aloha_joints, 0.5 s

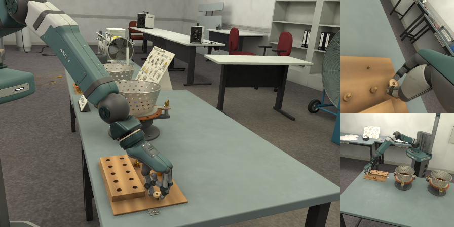R joints 2 61 75 6 0, 769 -8 20, 3 0 -100, 100 -3 3, 6, tips 15 32 124, 16 62 125, 7 44 67. Torso joints 640. Base. Camera 1071 -599 459, -40 86 -32, 90 44 5
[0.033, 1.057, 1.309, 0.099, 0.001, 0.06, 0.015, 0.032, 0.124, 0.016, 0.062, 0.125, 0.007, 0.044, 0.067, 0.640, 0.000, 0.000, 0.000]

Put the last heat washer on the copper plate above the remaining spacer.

[-0.034, 0.817, 1.547, 0.141, -0.004, 0.00, 0.016, 0.044, 0.121, 0.017, 0.052, 0.122, 0.007, 0.044, 0.063, 0.640, 0.000, 0.000, 0.000]
